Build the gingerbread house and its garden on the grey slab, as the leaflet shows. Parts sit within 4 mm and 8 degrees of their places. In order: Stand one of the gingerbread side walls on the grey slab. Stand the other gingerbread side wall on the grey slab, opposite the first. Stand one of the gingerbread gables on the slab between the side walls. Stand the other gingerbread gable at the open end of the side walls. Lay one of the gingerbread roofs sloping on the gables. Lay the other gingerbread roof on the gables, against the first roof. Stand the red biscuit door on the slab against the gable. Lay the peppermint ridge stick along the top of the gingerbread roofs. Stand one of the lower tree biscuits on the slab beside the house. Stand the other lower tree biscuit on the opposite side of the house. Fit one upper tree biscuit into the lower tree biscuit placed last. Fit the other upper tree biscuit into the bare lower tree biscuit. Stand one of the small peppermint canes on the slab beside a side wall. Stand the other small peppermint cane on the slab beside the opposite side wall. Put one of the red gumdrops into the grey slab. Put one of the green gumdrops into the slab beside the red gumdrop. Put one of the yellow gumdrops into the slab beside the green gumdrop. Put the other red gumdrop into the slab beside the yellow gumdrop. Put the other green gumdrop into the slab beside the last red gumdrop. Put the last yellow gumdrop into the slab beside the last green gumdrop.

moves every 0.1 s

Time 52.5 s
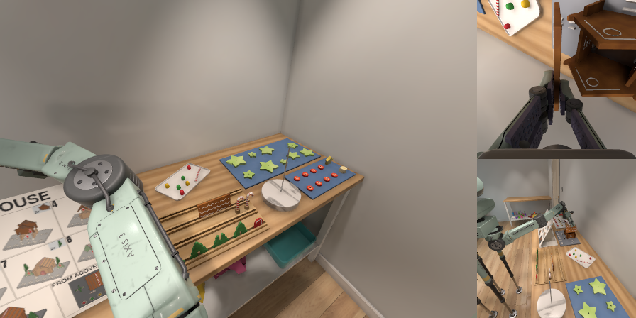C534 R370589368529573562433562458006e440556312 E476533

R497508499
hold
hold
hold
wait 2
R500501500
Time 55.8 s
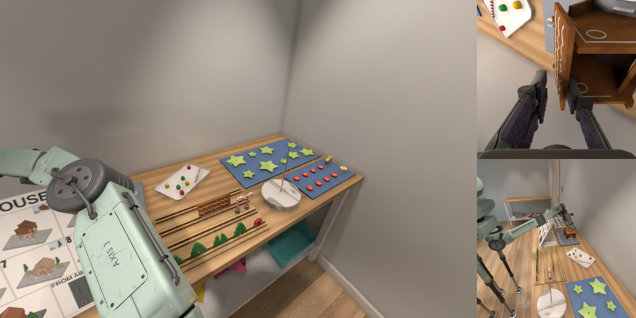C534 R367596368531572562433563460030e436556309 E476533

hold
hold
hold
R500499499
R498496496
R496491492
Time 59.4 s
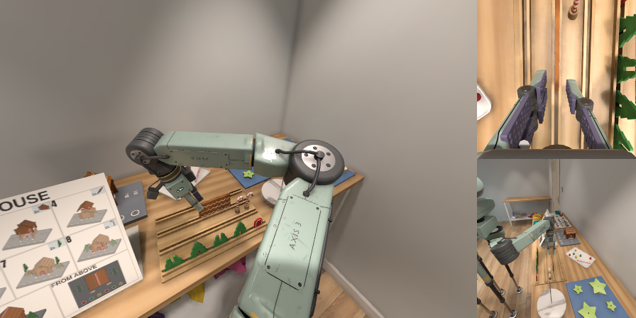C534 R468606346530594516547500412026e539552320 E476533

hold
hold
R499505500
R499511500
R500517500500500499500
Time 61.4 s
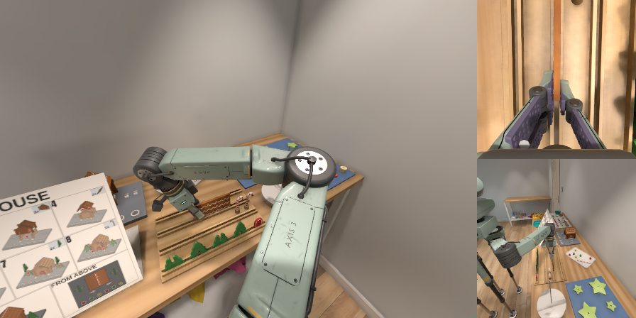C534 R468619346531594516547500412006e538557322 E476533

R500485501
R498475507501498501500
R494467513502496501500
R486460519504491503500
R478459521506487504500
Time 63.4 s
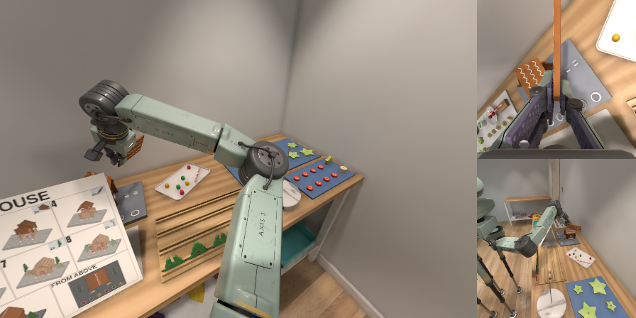C534 R404575364454581535585551493006e515560332 E476533

R459503493501483510500
R459506490500483510500
R463508489499485509500
R477506492500490506500
R492502497
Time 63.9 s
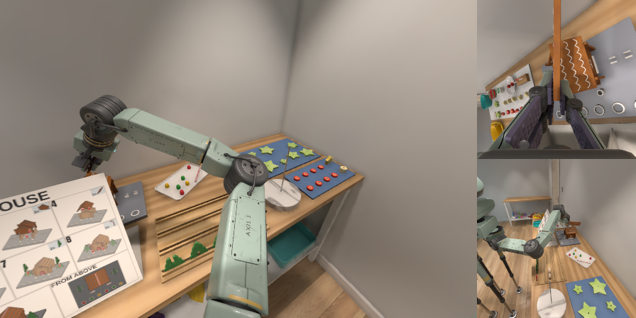C534 R385578359434573519575564515006e507570335 E476533

hold
hold
hold
Re503489498
Re510476494
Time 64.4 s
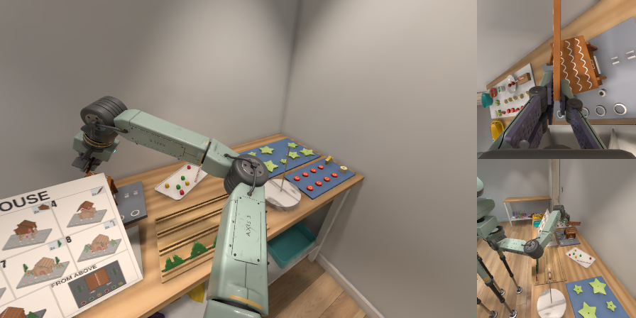C534 R384578359434573519575564516006e507569335 E476533

Re510469492
Re510468490
Re508468489
Re504478492
hold
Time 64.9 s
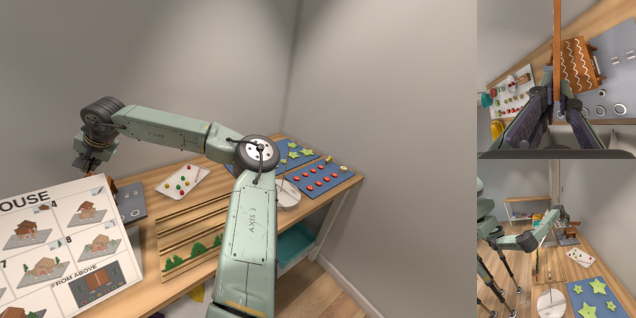C534 R385578359434572520575564516006e512554330 E476533

hold
R485507492499493504500
R470515482498486508500
R465525474497483509500
R470530471497484508500
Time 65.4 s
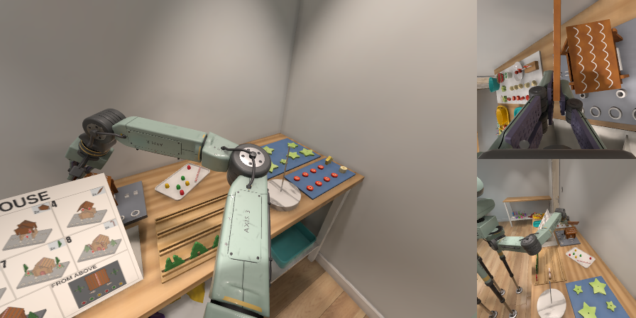C534 R375584353426567506566571525006e507564334 E476533

R477534473498487507500
R485534481499490506500
R492528489499494504500
R497518495
R499508499
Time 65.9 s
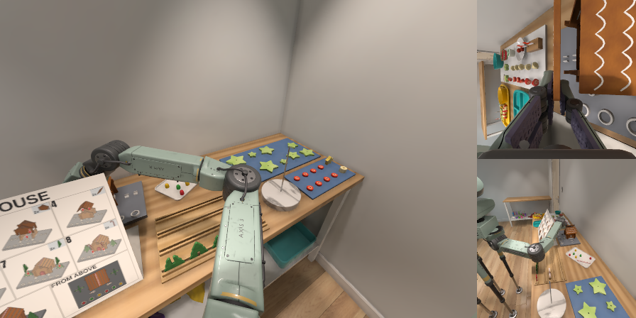C534 R367599344420560492555577533006e504579337 E476533

hold
hold
hold
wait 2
R500501500
R500503501500499500500
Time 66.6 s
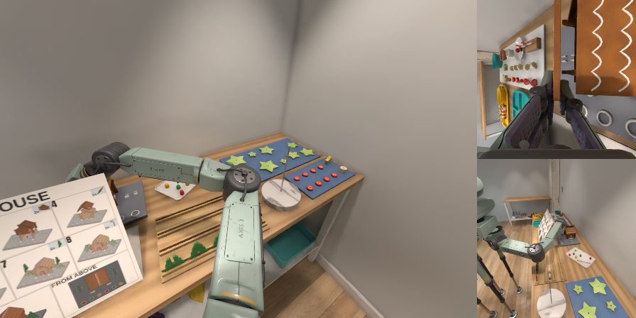C534 R367600344421560493555577533006e504580337 E476533

R500504502
R500504502
R500504501
R501504500
R501505501
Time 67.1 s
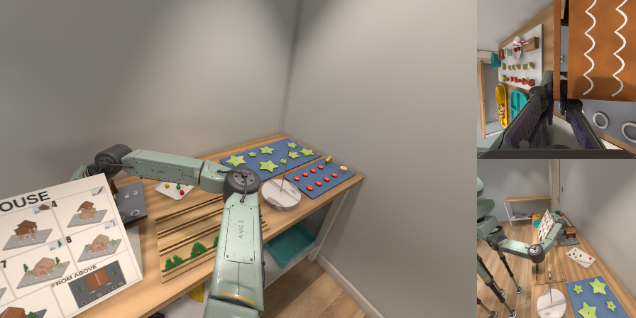C534 R367602345421560492555577533006e504581337 E476533

R501505501
R501503501
hold
hold
R500500500500500500508
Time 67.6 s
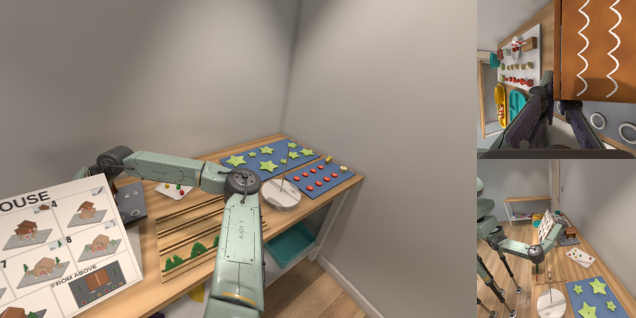C534 R368604345421560492555577533006e504582337 E476533

hold
hold
hold
R501499500
R505496500
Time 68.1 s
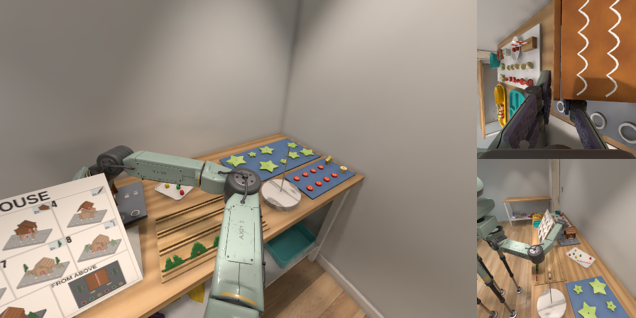C534 R368603345421560492555577533014e505582337 E476533

R511492501
R516488502
R518486501
R520485502
R521485503
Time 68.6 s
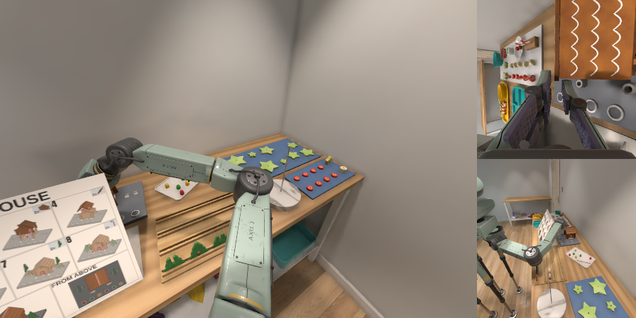C534 R377596346421560492555577533014e512580336 E476533

R525488507
R529490512
R534493518
R537495521
R536496520e524504492
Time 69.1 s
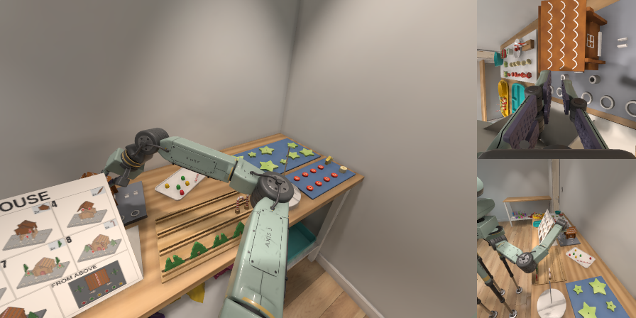C534 R393592353421560492555577533014e524582333 E476533

R533496515500502499500
R530497508501509497500
R528498501501515495500
R528500498501518494500
R528501497501518494530
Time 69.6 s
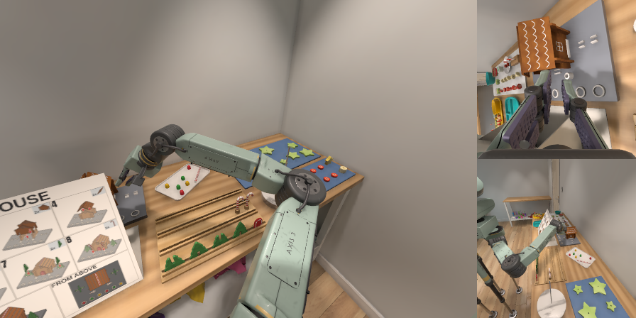C534 R411591357425565510566572521014e539575326 E476533

R527501496500518494500
R528501495499519493500
R528501495499518493500
R528501495499518494500
R527502495499518494500
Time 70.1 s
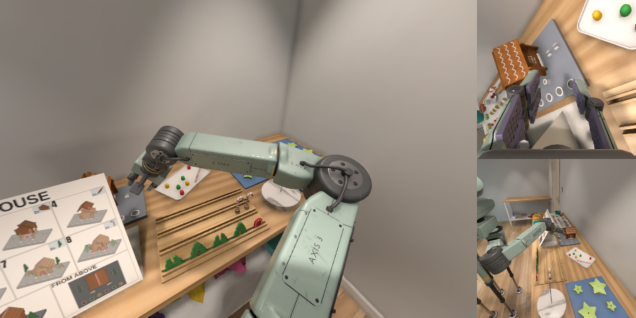C534 R426592354441573533577564496044e549557315 E476533

R527502494498518494500e507480485
R528501494497518494500e506491490
R528502494497518494500e504498495
R528502494497519494500e503499497
R527502493497519495500e501501499
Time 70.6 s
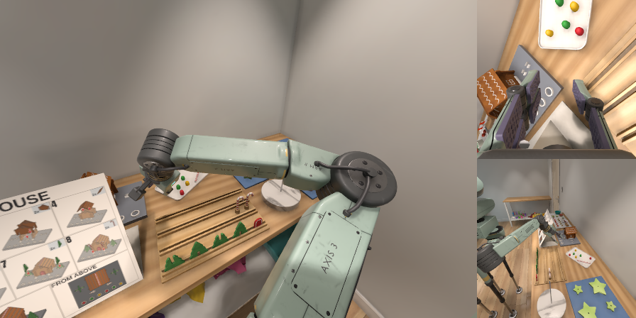C534 R441592351462580546576555466044e553552309 E476533

R528502493496519495500e502501499
R527503494496518495500e500496498
R527503493495518495500e499500501
R528503492495518495500e500501500
R528503493495518496500e500495496
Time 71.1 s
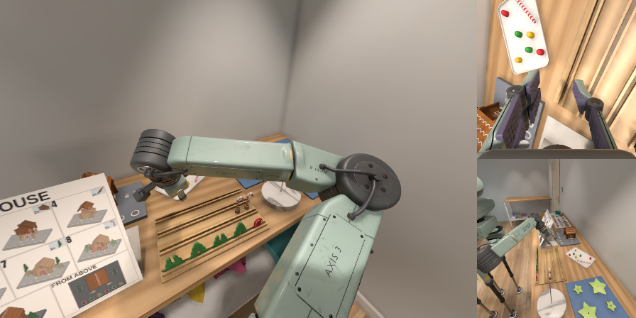C534 R454594347483586549566547441044e554553308 E476533

R528502493495519496500e501488492
R527502492494518496500
R527503492494518496500
R527503492494518497500
R527503492494519498500
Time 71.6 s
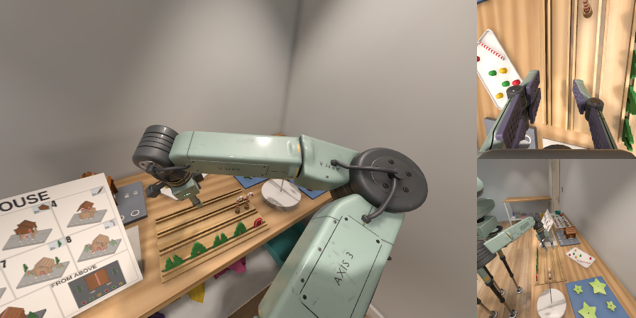C534 R471595343506591541541535416044e556547303 E476533

R527503492494519498500
R527503492494518498500
R526503492494518499500
R527503492494518499500e509505493
R527504491494518500500e510508493
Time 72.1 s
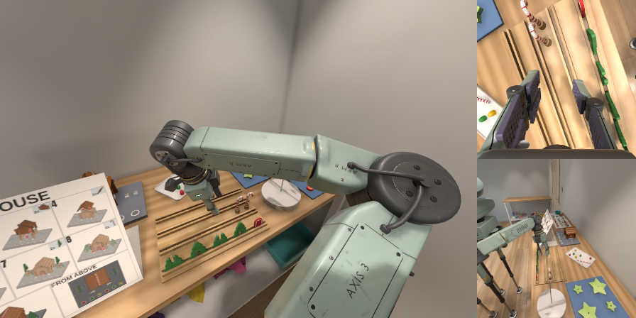C534 R485597339520594526510525404044e559545298 E476533

R526504491493518500500e510504490
R526504492494519500500
R526504492494518501500
R526504491494518501500
R526504491494518501500
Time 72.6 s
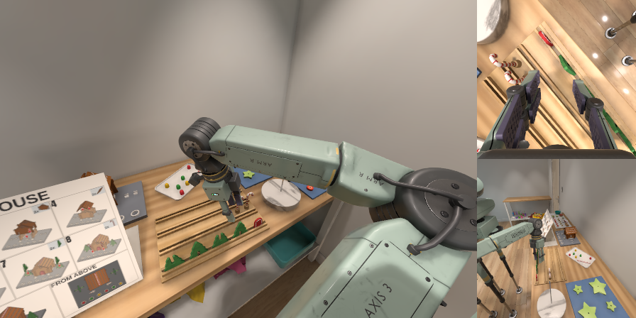C534 R498599334524597509480514403044e565547291 E476533

R526505492494519502500
R526506492494519503500
R526507491495518503500
R524507491495517502500
R519508493496513502500
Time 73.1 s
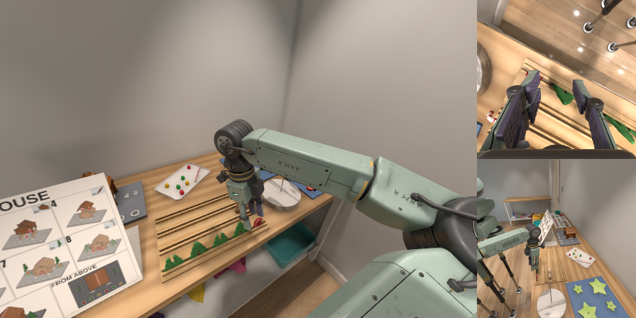C534 R513602329519598491445502416044e572550281 E476533

R513508496497509502500
R507505499499505501500
R502502500
hold
hold
B501501499
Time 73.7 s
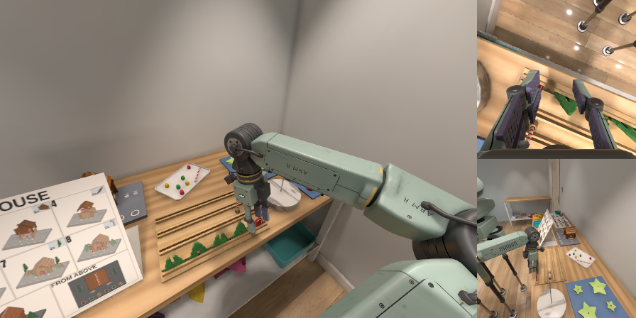C534 R516604329516598488440500420044e574552278 E476533

B505505493
B514513480
B524522467
B531528456
B535532450
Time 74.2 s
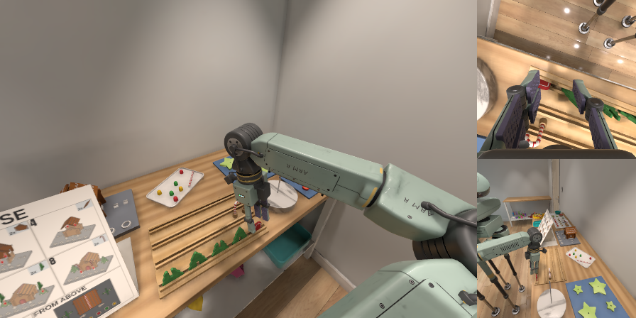C534 R515604329516598488440500420044e573552278 E476533

B536533449
B534531452
B528526460
B519518472
B509508486
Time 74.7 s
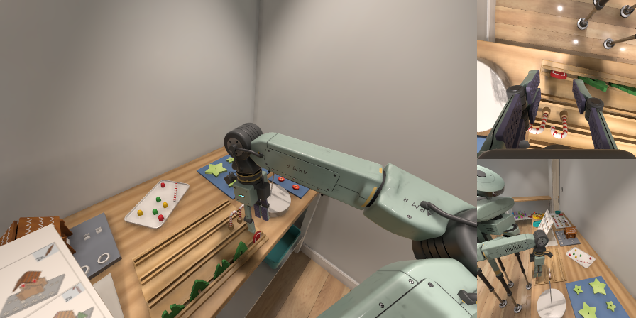C534 R516604329517598488440500420044e574552278 E476533

hold
hold
hold
hold
hold
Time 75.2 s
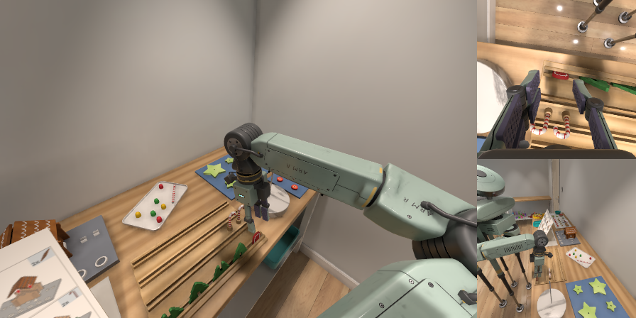C534 R516604329517598488440500420044e574552278 E476533

hold
E504502
E523511
E554524
E587539
E608548
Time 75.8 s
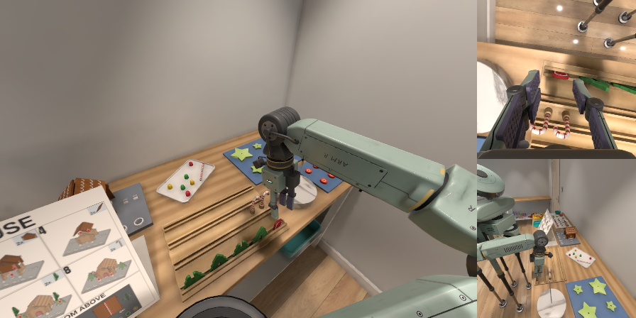C540 R538602324513598485423500436044e583550260 E490540

E610550
E594542
E561528
hold
hold
